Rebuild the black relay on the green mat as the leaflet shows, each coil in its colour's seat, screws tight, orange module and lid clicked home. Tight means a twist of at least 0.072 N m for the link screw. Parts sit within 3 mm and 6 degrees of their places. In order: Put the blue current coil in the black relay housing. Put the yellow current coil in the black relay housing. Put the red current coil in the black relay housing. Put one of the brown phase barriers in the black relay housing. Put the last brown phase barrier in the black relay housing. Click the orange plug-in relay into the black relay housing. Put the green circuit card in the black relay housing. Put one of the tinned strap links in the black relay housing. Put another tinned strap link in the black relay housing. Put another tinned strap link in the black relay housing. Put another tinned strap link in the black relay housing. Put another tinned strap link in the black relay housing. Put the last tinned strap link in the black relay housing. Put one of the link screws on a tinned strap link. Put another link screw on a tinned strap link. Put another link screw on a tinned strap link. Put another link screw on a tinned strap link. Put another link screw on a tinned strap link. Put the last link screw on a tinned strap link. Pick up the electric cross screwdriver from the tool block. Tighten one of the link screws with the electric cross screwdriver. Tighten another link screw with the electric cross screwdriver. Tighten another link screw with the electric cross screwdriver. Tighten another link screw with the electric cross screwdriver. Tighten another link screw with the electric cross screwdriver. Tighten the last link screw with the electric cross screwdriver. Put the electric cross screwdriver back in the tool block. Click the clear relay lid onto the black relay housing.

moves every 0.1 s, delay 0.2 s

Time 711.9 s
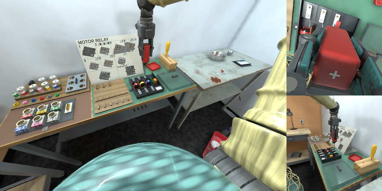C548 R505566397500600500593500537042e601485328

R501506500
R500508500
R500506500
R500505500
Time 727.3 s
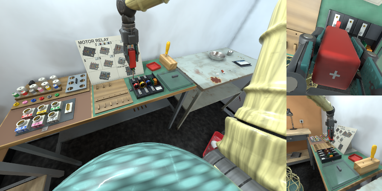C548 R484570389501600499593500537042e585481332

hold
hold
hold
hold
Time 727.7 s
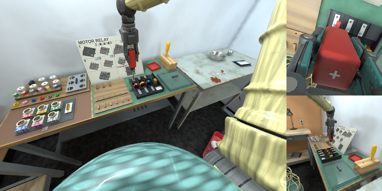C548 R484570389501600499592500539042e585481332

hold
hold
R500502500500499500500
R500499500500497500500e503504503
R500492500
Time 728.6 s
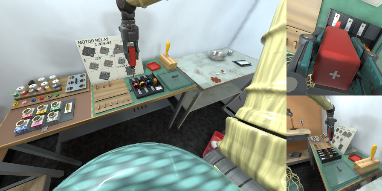C548 R485564387501600499591500541042e587480330

R518493453500502500500e528492476
R518502454500502500500e526493477
R515507462499502500500e520496482
R510511475e512499491
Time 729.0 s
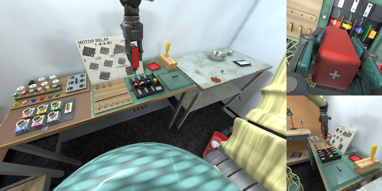C548 R491561370500600500593500538042e597476320

R505512487499501499500e505501498
R501508495e501501501
hold
R500499499
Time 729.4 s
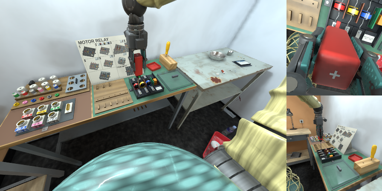C548 R495566363501600499593499536042e601476317

hold
hold
hold
hold
R500500500
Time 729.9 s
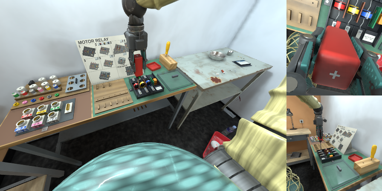C548 R495566362501600499593499536042e601476317

hold
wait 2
R499501499
R499503500
R499505500
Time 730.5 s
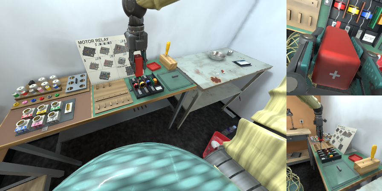C548 R495567362501600499593499536042e601476317

R499506500
R500505499
R500506500
R500507500
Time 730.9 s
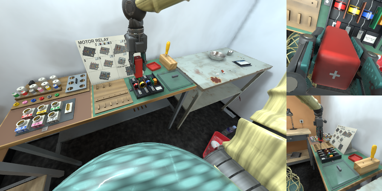C548 R494568363501600499593499536042e600476318

hold
hold
hold
R500507500
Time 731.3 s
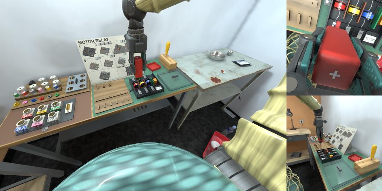C548 R494569363501600499593499536042e600476318

hold
hold
R500507501
hold
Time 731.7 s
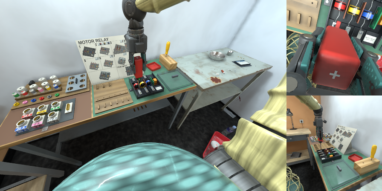C548 R494569363501600499593499536042e600476318

R500507500
hold
hold
R500507501
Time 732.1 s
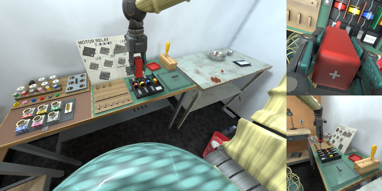C548 R494569363501600500593499536042e600476318

hold
hold
R500507500
hold
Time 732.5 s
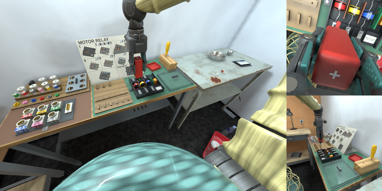C548 R494569363501600499593499536042e600476318

hold
hold
hold
hold
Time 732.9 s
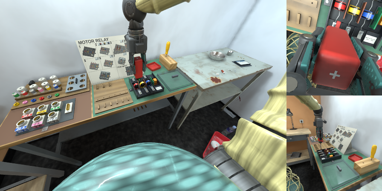C548 R494569363501600499593499536042e600476318

R500507500
hold
hold
hold
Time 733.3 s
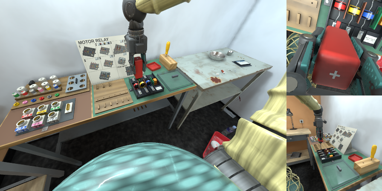C548 R494570362501600500593499537042e600476318

hold
hold
hold
hold
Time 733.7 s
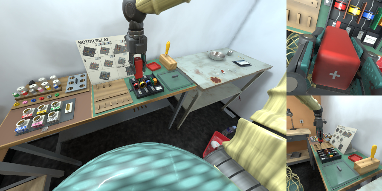C548 R494570363501600499593499537042e600476318

hold
hold
hold
hold
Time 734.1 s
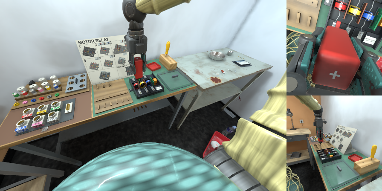C548 R494570363501600499592499538042e600477319

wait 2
R500503501500500501500
R500499501500497501500
R500493500
R500486500500499500500
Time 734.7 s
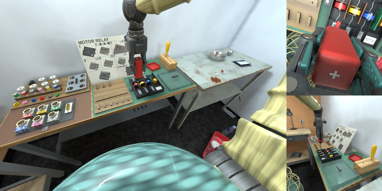C548 R495570363501600499592500539042e601477319

R506483502500501500500
R514487505500502500500e514503495
R522495508500502500500e520507496
R523500509500502500500e519508496
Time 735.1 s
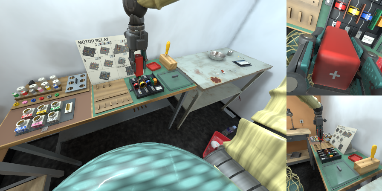C548 R497565363501600499592500540042e604477317

R516504506500502500500
R509506503
R504504502501501500500
hold
